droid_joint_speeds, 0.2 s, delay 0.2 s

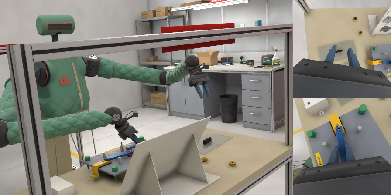R joints 60 49 -75 117 -110 54 -3, 704 -75 92, 23 56 -80, 93 -38 0, 21. L joints 64 50 -54 100 -113 75 14, 904 283 274, 48 -26 -84, -48 -88 0, 36. Torso joints 755. Base. Camera 1702 -1301 616, -59 78 -18, 80 59 -8

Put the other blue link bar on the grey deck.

[0.00, 0.00, 0.00, 0.00, 0.00, 0.00, 0.00, 1.00, 0.00, 0.00, 0.00, 0.00, 0.00, 0.00, 0.00, 0.67, 0.000, 0.000, 0.000, 0.00]
